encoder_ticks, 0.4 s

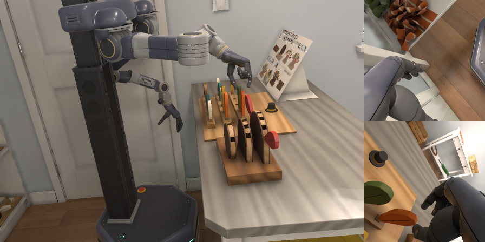R joints 20 88 -93 104 42 -96 65, 501 -81 927, 11 -39 -91, 99 16 5, 18, tips 15 24 124, 15 70 126, 7 43 74, -10 40 66, -22 38 59. L joints -5 -44 36 94 38 -50 -44, 92 360 562, -42 0 -91, -91 0 42, 96, tips 15 12 123, 21 -106 124, 4 -106 125, -13 -107 122, -28 -104 102. Torso joints 520. Base. Camera 470 -1275 1310, -17 90 -40, 99 13 -11
2278,3046,990,3229,2529,951,2787,18,15,24,124,15,70,126,7,43,74,-10,40,66,-22,38,59,1991,1545,2458,3119,2483,1479,1551,96,15,12,123,21,-106,124,4,-106,125,-13,-107,122,-28,-104,102,520,0,0,2048

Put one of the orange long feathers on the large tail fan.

2281,3013,937,3225,2485,992,2807,7,15,30,124,16,59,126,6,43,74,-10,40,66,-21,38,59,1991,1544,2458,3120,2483,1478,1552,96,15,12,123,21,-106,124,4,-106,125,-13,-107,122,-28,-104,102,519,0,0,2048
